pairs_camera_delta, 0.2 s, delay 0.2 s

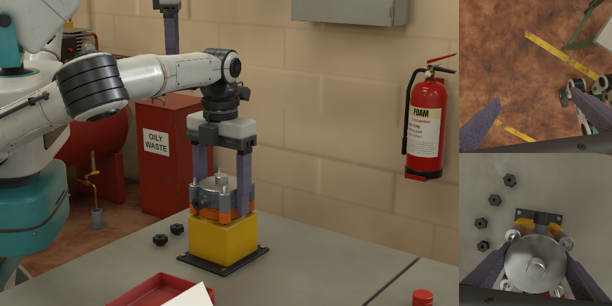R -14 93 1252, 2 96 29, 78 17 -60, 88. L -148 -254 1746, 2 95 30, 1 30 -95, 128. Camera 572, -2 -95 -30

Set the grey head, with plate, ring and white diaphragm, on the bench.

R: position x=+0 y=-50 z=-15 rotation rx=+0.2 ry=+0.0 rz=-0.2 grip=-10 | L: position x=+0 y=+0 z=+0
